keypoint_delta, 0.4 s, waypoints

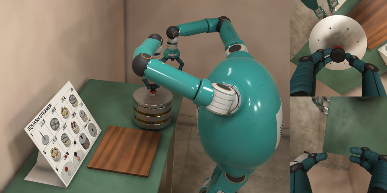R 160 944 1960, 0 100 0, -100 0 -8, 50, tips 0 -34 131, 12 33 132, -12 33 132. L 54 890 1691, -1 100 0, -83 -1 -55, 30, tips 0 24 145, 12 -24 146, -12 -23 147. Base. Camera 1097, 1 49 87, 100 -2 0

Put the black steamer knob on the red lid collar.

R500500500504500500495500500t500500500i500500500m500500500 L501500500509500514491500486t500484495i500512497m500513496 B500500500
